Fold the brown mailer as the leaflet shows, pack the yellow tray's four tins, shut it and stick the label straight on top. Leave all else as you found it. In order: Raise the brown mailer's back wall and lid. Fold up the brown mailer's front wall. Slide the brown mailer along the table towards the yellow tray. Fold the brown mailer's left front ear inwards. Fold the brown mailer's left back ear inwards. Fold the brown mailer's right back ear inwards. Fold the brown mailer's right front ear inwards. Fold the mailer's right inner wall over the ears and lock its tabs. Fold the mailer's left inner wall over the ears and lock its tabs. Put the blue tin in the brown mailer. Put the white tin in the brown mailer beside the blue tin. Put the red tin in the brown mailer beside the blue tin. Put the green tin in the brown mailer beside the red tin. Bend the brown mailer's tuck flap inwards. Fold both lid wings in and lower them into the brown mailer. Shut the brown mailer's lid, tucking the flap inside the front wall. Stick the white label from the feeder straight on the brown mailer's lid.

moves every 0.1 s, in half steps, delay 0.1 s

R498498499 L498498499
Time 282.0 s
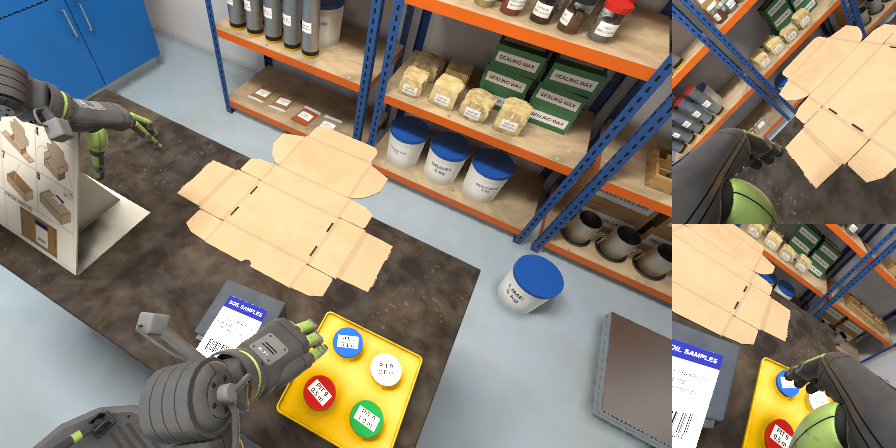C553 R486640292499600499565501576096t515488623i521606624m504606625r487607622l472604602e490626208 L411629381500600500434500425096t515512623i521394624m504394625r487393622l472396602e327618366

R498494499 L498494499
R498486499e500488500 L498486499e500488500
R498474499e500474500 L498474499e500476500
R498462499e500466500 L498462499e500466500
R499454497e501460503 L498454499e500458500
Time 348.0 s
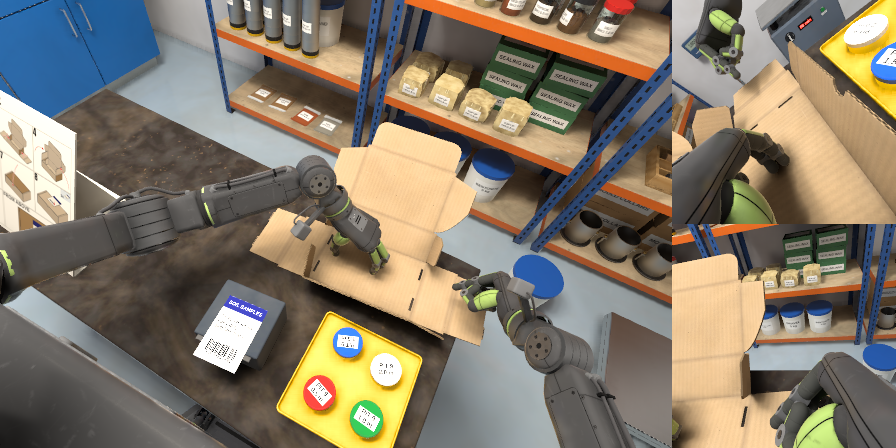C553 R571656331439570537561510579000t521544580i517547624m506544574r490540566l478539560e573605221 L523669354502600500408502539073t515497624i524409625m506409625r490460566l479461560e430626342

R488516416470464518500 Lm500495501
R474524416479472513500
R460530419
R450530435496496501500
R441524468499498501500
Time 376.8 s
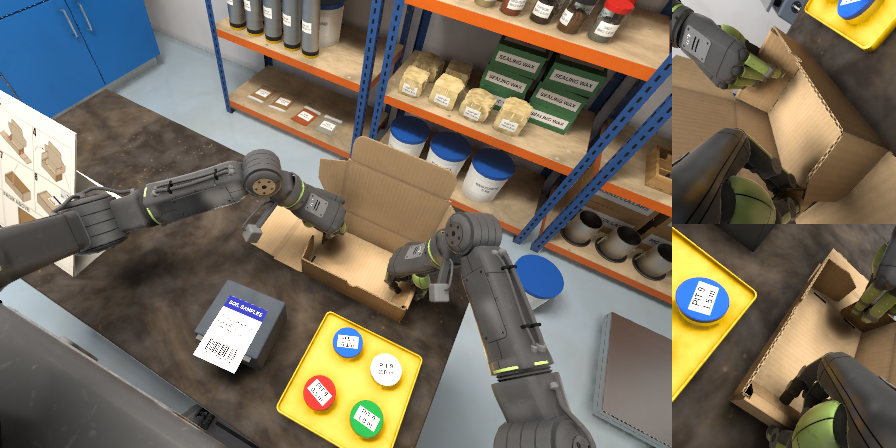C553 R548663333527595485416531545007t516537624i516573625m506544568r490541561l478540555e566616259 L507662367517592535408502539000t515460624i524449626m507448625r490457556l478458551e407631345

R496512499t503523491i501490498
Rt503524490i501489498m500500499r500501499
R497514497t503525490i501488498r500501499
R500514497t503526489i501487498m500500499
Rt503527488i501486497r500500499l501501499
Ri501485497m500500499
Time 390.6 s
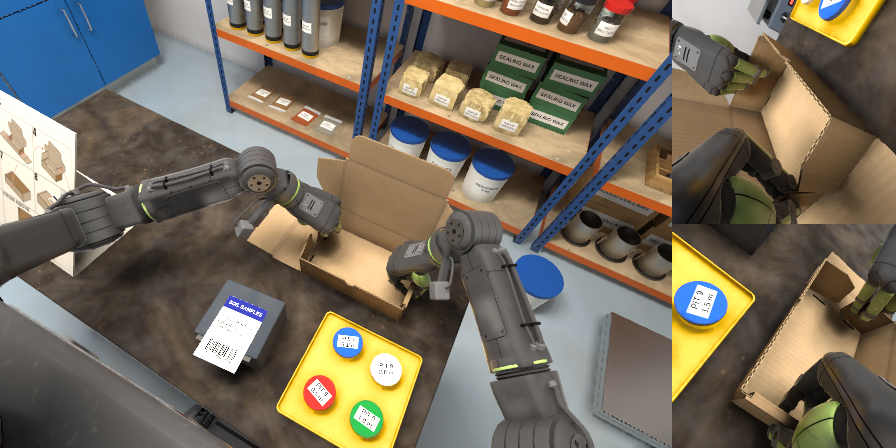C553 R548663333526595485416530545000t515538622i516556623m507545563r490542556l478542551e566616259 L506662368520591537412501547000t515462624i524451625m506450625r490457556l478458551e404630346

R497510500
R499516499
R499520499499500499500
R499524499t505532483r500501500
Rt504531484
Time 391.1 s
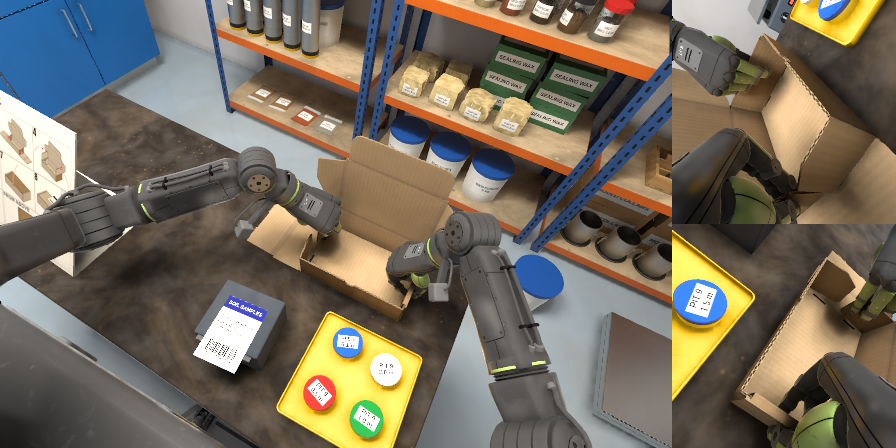C553 R548663333526595486416530545000t515537623i517555623m507545563r490542556l478542551e565617260 L505662368520591537412501547000t515462624i524451625m506450625r490457556l478458551e405630346

hold
R501520496
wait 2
R501506496t503529487i504480490
R503494494t503526489i503483492
R506490494503500509500t503523490i503485493
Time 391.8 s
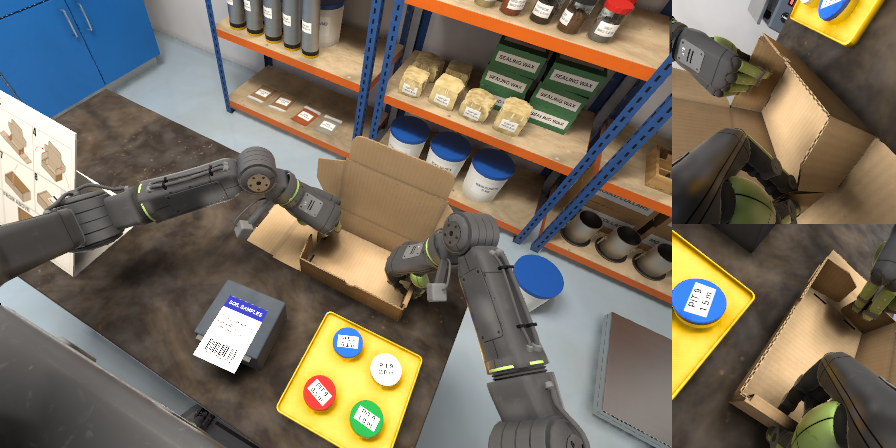C553 R547664333526595485416530545000t515536623i517554622m507545562r490543556l478542551e565617260 L505662368520591537412501547000t515462624i524451625m506450625r490457556l478458551e405630346

R506488494510500518500t502521492i502485494
R504488493513500521500t501518493i501486494
R506488494513500524500t501517494
R507490496514500526500t502516494e507500476
R506492494513500524500t502518493i502483493
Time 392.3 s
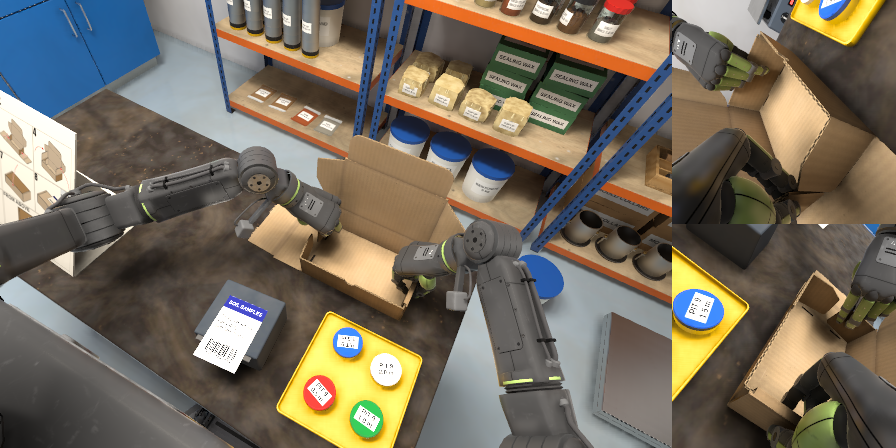C553 R548661333511599493412513546000t515537623i517556623m507546562r490543556l478542551e566618255 L506662368520591537412501547000t515462624i524451625m506450625r490457556l478458551e404630346

R504492496508500517500t502519493
hold
R500496497501502501500i503485493
hold
hold
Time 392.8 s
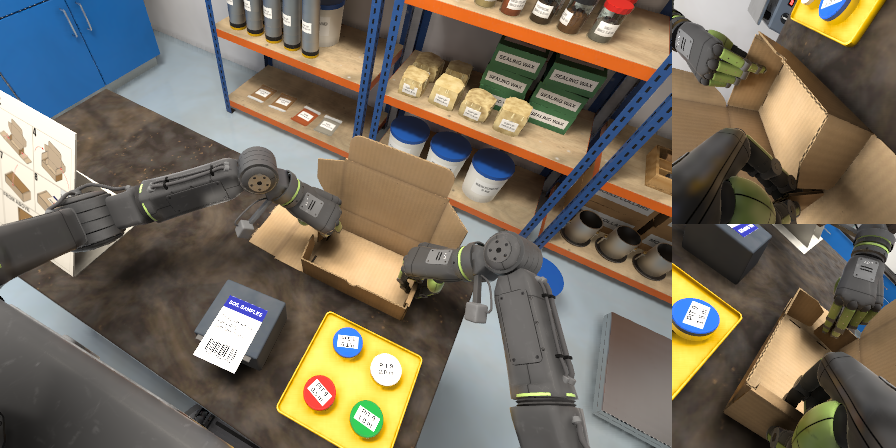C553 R549661333499600500412500547000t515536624i516555623m507546562r490543556l478542551e567618251 L506662368520591537412501547000t515462624i524452625m506450625r490457556l478458551e405630346

R500504500t502518494i502486494
R499510499
R499514499t502516494i502487494
R497514500
R497518500t502515495i502488495
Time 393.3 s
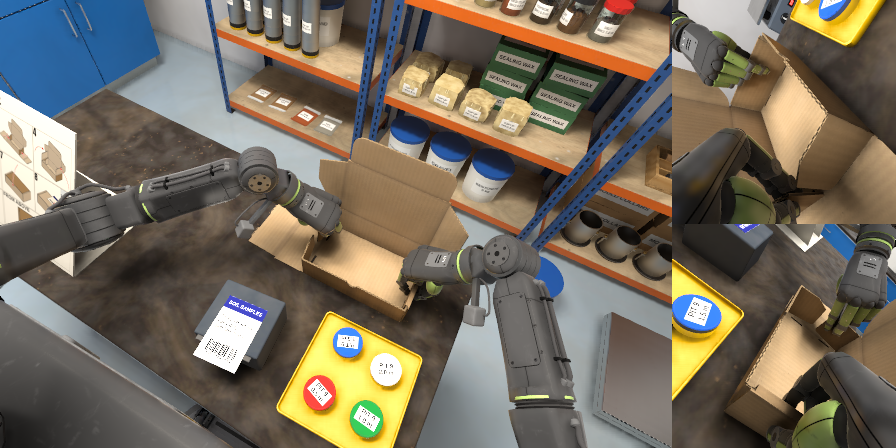C553 R549662332499600500412499547000t515536624i516555624m507546561r490543556l478542551e567619251 L506662368520591537412501547000t514463624i524452625m506450625r490457556l478458551e405630346

R499526499
R499532499
R500538497t501516494i501491496
R500538497
hold
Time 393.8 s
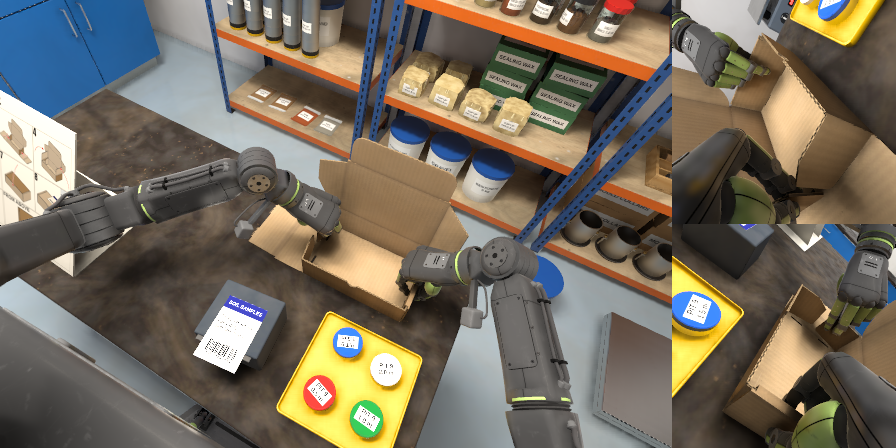C553 R548663333500600502412499547000t516534624i517553623m507546559r490543556l478542551e566619251 L505662368520591537412501547000t514463624i524452625m506449626r490457556l478458551e405630346

R501536496i501493497
hold
hold
hold
hold
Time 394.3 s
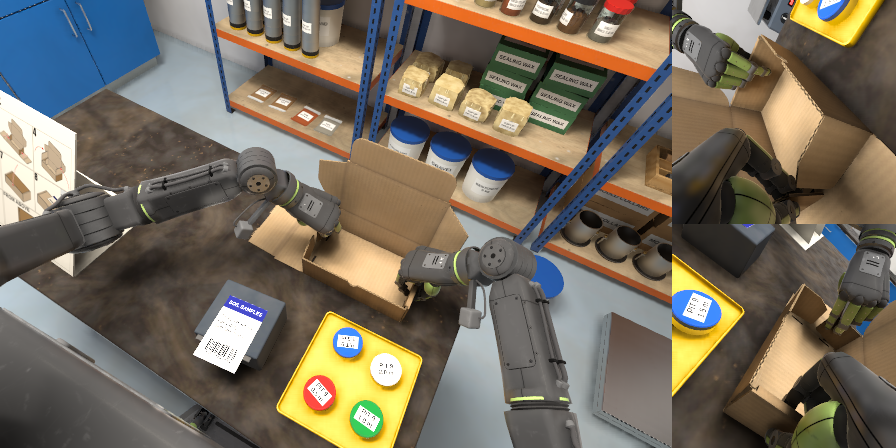C553 R548664333501600502412500547001t515533624i517552622m507545559r490543556l478542551e566619251 L505662368520591537412501547000t514463624i524452625m506449626r490457556l478458551e405630346

R506516494t501510498i501496499m500500502 L499500501t503479491i497510495m500511494
R509500492t500501500i500499500m500500501 L499498501t500498500i500501500m500501500
R507498493t500497500i500501500 L499496501t500502500i500498500m500498500
Rt500495500i499503500 Lt499503499i499495500m498496500
Rt500490500i499510501m500499502r500499502l500499501 Lt500507499i500488500m498490499r500501502l500501501
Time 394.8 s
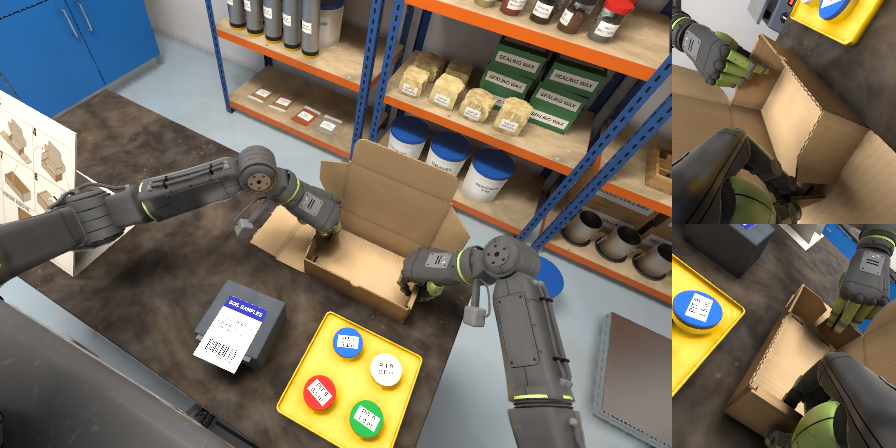C553 R549663333500600500412500547004t515531624i517555623m507546560r490543556l478542551e567619251 L505662369520591536412500547002t514466624i523452625m507447626r490457556l478458551e404630346

R499498496t500487500i499518501m500498507r500498503l500499503 Lt501520499i500471498m499480499
R501492496t500490500i499515501m500496511r500496505l500499503 Lt501524500i501468498m499479499r500502506l500502505
R504486496t500495500i499509501m499499511r500498506l501499505 Lt501514500i500479499m500482500r500501504l500501504
R506484494i499504501m499501513r500500504l500499504 Li500492501
R506484494i500502501m499502511r500501503l500500503 Lr500500502l501500502
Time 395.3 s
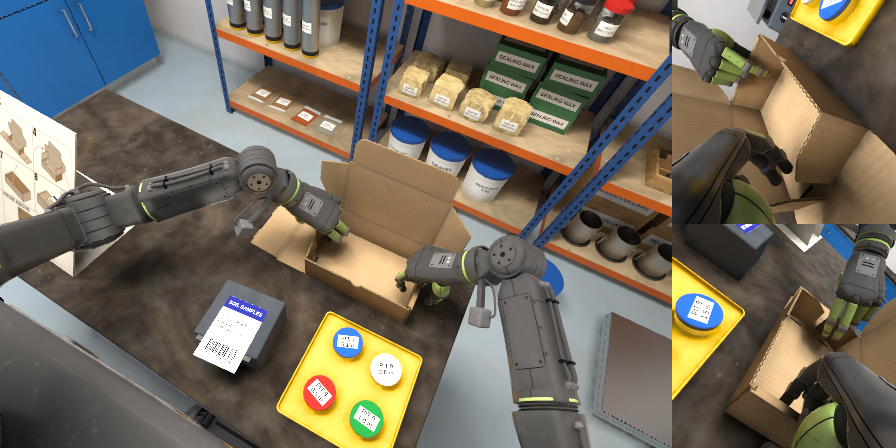C553 R551661332499600500412500547023t515519624i515572625m506543570r490540562l478540555e567618250 L505662368520591537412500547050t515487624i524421624m506423625r490459561l478460556e404630346

R501486496m500502510r500500502l500500502 Lt500499501
R499492499m500502505r500500502 Lr500500502
Rm500500499r500500502l501500501 Lm501500500r500500502l500500502
R497498500m500498498l501500501
Rm500498496 Lr500500502l500500502
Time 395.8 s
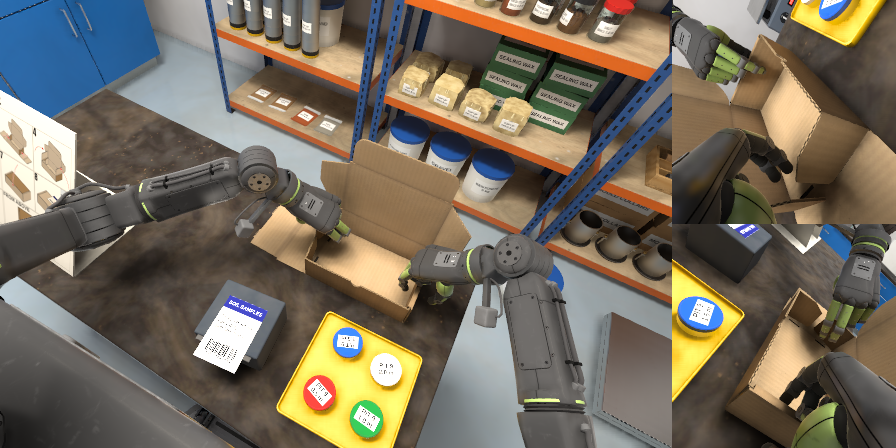C553 R551660331499600500412499547025t515519624i515574626m506544579r490540566l479540558e568617250 L505662368520591536412500547050t515486625i524421625m506421625r490459564l479461558e405630346

Rm500499498l500499501
Rm500500498 Lr500501501e506508492
Rm500500498 Le514524477
Le521534468
L499500499e526536463
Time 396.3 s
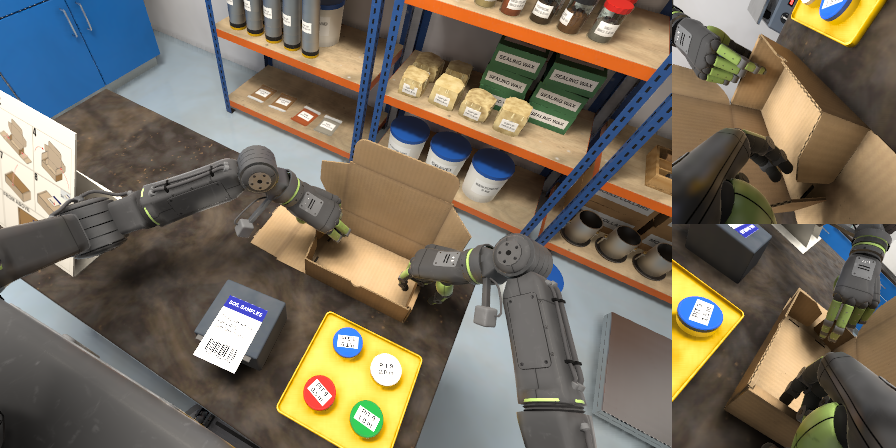C553 R551660331499600500412499547024t515519624i515574626m506543576r490540566l479539559e568617250 L505661369520591536412501547050t515486625i524421625m507421625r490460566l479461559e406632344

Rm500501499 Le529534461
Le526526466
hold
hold
hold
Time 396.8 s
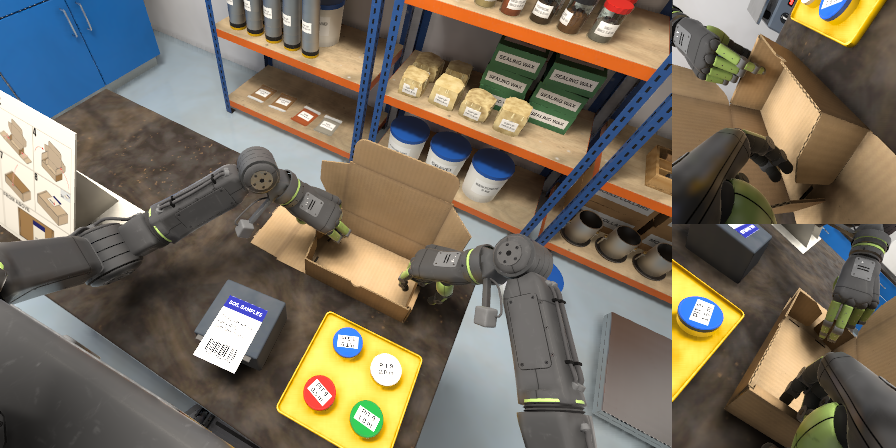C553 R551660331499600500412499547025t515519624i515574626m506544574r490540566l479539559e568617250 L506662369520591536412500547050t515486625i524421625m507421625r490460566l479461559e411639335

R503496497 L492454489
R507496496 L487412479499498499500
R506496497 L480406480494494497500
L472428486489488497500
L456458495476472493500
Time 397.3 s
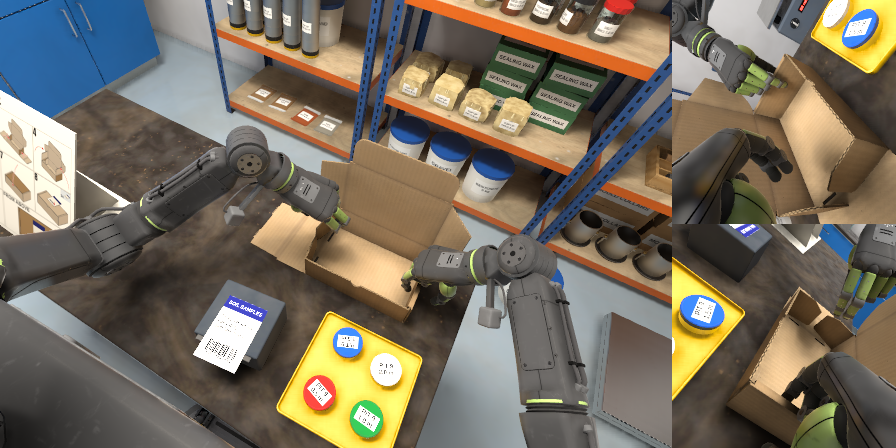C553 R553659331499600500412499547025t515519624i515574626m506544574r490540566l479539559e568617249 L503646365520592535410503544050t515486625i524421625m507421625r490460566l479461559e411637338

L443486505463458488500
L436502509458452486500e461534463
L435506511458452486500e461534457
R499508499500498500500 L435508508458452486500
R499520499 L436508509458452486500
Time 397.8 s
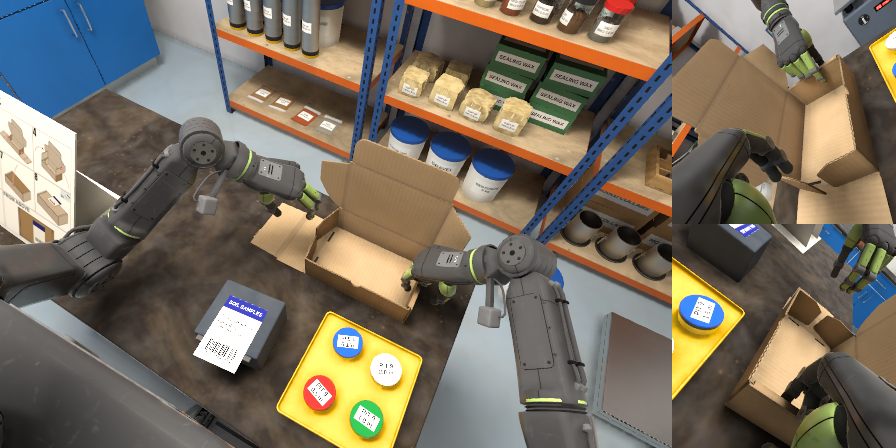C553 R553660331499600500412499547025t515519624i515574626m506544574r490540566l479539559e568617250 L487644366522597509402522502050t515486625i524421625m507421625r490460566l479461559e402643332

R499516499 L435510511456452487500
Rm500500502 L435510511456452487500
R503510494500500503500 L438510511459452487500
R507510493501500507500 L439510509459452487500e479522448
R511510492503500509500m500500503 L438512508459452487500e483522446
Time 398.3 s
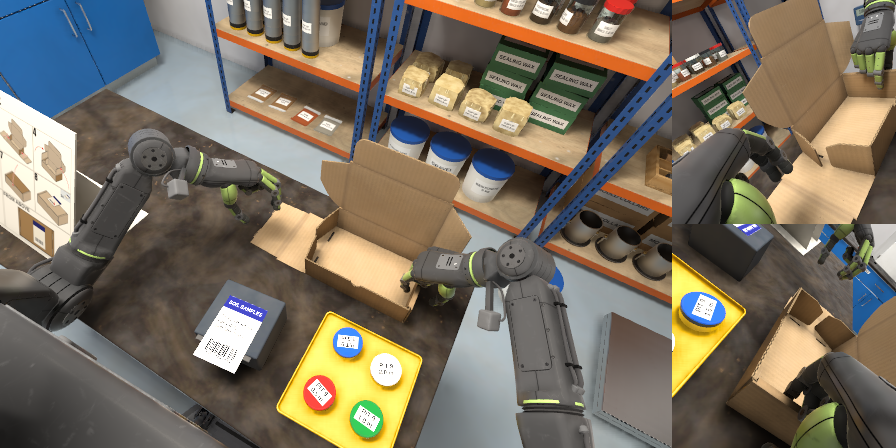C553 R553661331497600502411497546025t515519624i515574626m506544572r490540566l479539559e568618250 L471647368536592484417524450050t515486625i524421625m507421625r490460566l479461559e392649320

R513510490503502509500 L439518507459454487500e485518445
R511510492503502509500 L449528505468462490500e488516448
R510512493503500509500m500499503 L463544503476472493500
R509512492503500509500m500499503 L482564501486484497500
R507512493500500506500m500499504 L496572499
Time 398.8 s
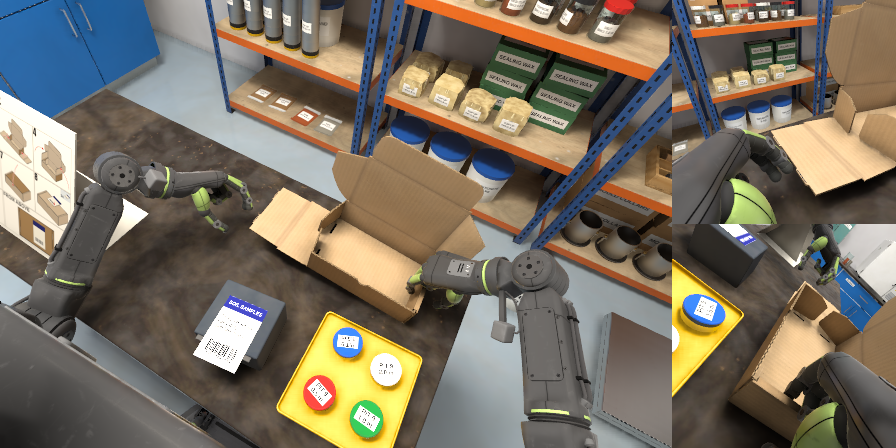C553 R555661330489599507412487546025t515519624i515574626m506543573r490540566l479539559e567619247 L458655369553580473442511419050t515486625i524421625m507421625r490460566l479461559e388654305

R504512496499500504500 L503548497
L501516499
R500510497
Rm499501503
hold
